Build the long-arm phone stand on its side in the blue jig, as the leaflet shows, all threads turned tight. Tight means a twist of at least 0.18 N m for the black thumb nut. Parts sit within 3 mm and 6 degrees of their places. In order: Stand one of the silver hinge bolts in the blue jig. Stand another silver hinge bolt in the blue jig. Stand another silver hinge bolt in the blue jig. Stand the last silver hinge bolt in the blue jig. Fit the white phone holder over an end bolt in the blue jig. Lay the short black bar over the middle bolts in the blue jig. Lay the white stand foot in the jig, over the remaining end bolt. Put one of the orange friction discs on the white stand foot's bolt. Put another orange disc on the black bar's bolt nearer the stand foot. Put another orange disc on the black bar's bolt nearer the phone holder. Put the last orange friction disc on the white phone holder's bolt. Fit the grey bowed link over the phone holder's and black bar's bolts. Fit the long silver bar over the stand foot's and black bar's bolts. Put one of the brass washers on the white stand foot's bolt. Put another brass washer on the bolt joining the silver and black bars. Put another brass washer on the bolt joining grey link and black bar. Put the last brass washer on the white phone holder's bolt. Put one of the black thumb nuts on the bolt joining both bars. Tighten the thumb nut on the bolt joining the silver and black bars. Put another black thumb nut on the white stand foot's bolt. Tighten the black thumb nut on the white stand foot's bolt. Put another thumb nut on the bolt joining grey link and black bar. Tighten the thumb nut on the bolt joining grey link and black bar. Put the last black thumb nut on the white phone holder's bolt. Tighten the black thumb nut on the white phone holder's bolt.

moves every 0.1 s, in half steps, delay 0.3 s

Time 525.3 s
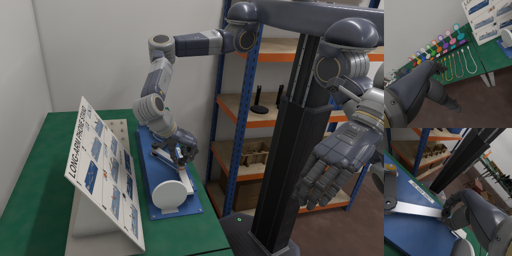C528 R499629438500600500596500527020t514529624i524563626m507565625r491540558l479540553e476556501 L568584355500600500587500550096t515512623i521394624m504394625r487393622l472396602e630596384

R501500501499596499500
R501498501500592500500i499491498r500502499e500484575
R500498503500590500500
R501498501500572500500t501510498i499495499m500495499r500501500
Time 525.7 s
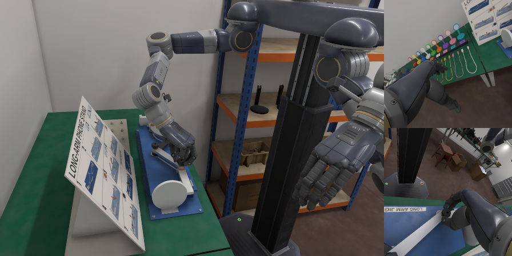C528 R499629438500600500589500455020t514529624i524563625m506565625r490541556l478542551e474555522 L568584355500600500587500550096t515512623i521394624m504394625r487393622l472396602e630596384

Rt500502500i499499500m500499500r500499500
R500498500499486501500t500499500i500501500m500501500
R499500501499444501500t500498500i500503500m500503500r500499500
R500500503500418500500t500497499i500504499m500504499
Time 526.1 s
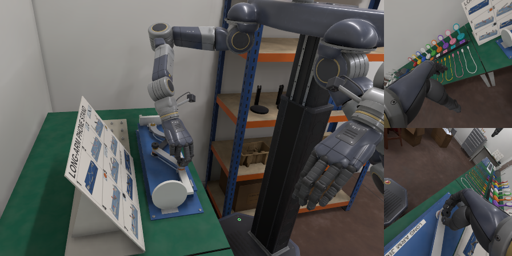C528 R500629438500600501551500414021t514528624i524563626m506565626r490543556l478542551e473548529 L568584355500600500587500550096t515512623i521394624m504394625r487393622l472396602e630596383

R501500501500408500500t500495500i500506500m500505500r500499502l500499501
R501500501500406500500i500505500r500499504
R501498501500406500500t501498500l500498505
R503498503500408500500r500499506l500499504
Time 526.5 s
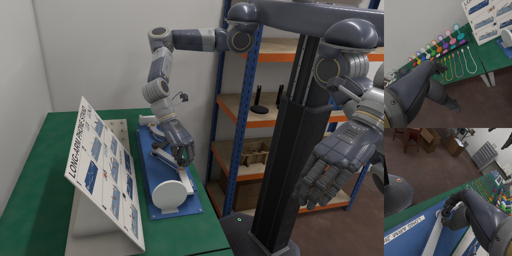C528 R499629438499600500578501437026t514526624i524566626m506568625r490542556l478542551e474554525 L568584355500600500587500550096t515512623i521394624m504394625r487393622l472396602e630596383

R502498504500408500500l501498504
R500498503500408500500r500500504l501499503
R500500503501408501500r500500502
R500500503501408501500t500504501i500494500m500495500r500500502l500500503
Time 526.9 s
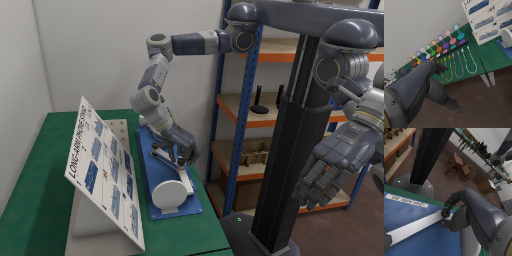C528 R499629438500600499599500513034t515523624i524571626m506571625r490540562l478540555e476556501 L568584355500600500587500550096t515512623i521394624m504394625r487393622l472396602e630596383

R500500503500408500500
R500498503500422500500t500504500i500494500m500495500
R500498503500460500500t500506500i500494500m500495500
R502500504500490500500t500506500i500494500m500495500
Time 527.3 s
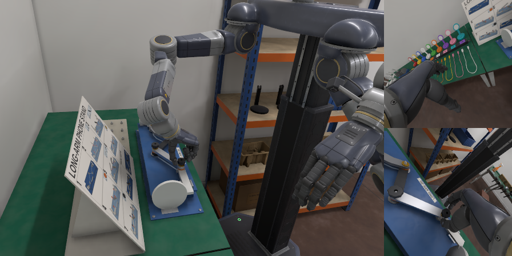C528 R499629438500600500567500575029t515524625i524568626m506569626r490540565l479539559e482553485 L568584355500600500587500550096t515512623i521394624m504394625r487393622l472396602e630596383

Rt500502499i500498499m500499499
R500500503t500509497i499496498m500497498r500501499l501501499
R500500503500516500500t501515495i499494497m500494497r500500497l501500497
R501500501499552501500t501518495i498492498m500492497
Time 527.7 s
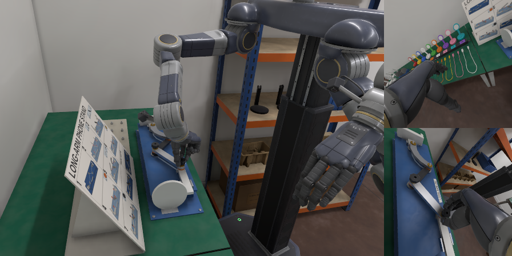C528 R499629438500600500544500590022t515527625i524563626m506565626r490540566l478539560e483552482 L568584355500600500587500550096t515512623i521394624m504394625r487393622l472396602e630596383

R503500503499582501500r500500497l501500497
R502498504500594500500r500500497l501500497
R500500503499594499500t502512497i499494498m500493498r500500497
R501500501499594499500t502511497i499495498m500494498r500500497l500500498
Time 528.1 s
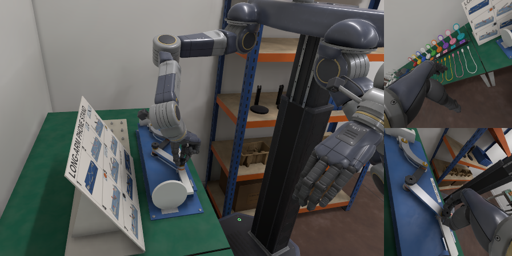C528 R499629438500600500560500580020t515528624i524563625m506565625r490540563l479539557e482553485 L568584355500600500587500550096t515512623i521394624m504394625r487393622l472396602e630596383

R501498501500594500500t502513496i499494498m500493497r500500497l500500498
R501498501500594500500t502512497
R500500503500594500500m499493498r499501498l500501498
R500500503499594501500t502511497i499495499m499494498
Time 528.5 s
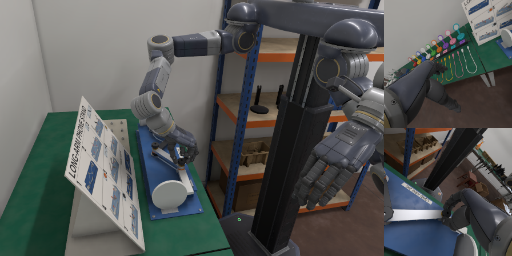C528 R499629438500600500599500512021t515528624i524563625m506565625r491540560l479539554e475556506 L568584355500600500587500550096t515512623i521394624m504394625r487393622l472396602e630596383

R499500501499594501500t502512497
R499498501500590500500t502514496i499494498m500493497r500501499l500501499e501468562
R500498500500578500500t501510497i499495498m500495498
Rt500503500i500498500m500498500l501500500
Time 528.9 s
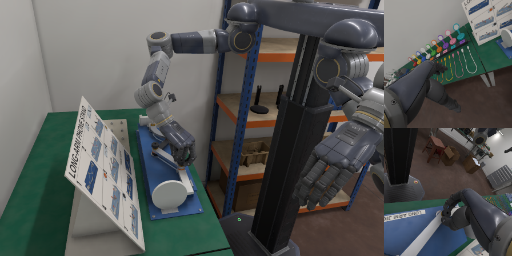C528 R500629438499600500582501443021t515528624i524563625m506565625r490540557l479540552e473554525 L568584355500600500587500550096t515512623i521394624m504394625r487393622l472396602e630596383

R500498503500496500500t500499500i500501500m500501500r500499501l500499501
R500500503500454500500t500498500i500502500m500502500
R500500503500422500500t500497500i500504500m500504500
R501500501500408500500t500496500i500505500m500505500
